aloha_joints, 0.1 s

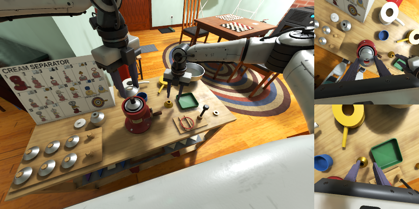R joints 95 38 -110 84 -84 74 -101, 528 -227 58, 0 0 -100, -56 -83 0, 50. L joints 115 10 -102 83 -65 86 -70, 455 3 240, 0 0 -100, 66 -76 0, 57. Torso joints 267. Base. Head -15 52. Camera 143 -20 520, 60 -16 -78, -26 -96 0
[2.008, 0.182, -1.779, 1.448, -1.127, 1.507, -1.220, 0.45, 1.657, 0.655, -1.914, 1.460, -1.470, 1.288, -1.765, 0.39, 0.267, 0.000, 0.000, 0.000, -0.267, 0.901]

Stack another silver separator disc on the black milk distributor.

[1.995, 0.185, -1.787, 1.456, -1.139, 1.495, -1.218, 0.42, 1.657, 0.655, -1.914, 1.459, -1.470, 1.289, -1.765, 0.39, 0.267, 0.000, 0.000, 0.000, -0.267, 0.901]
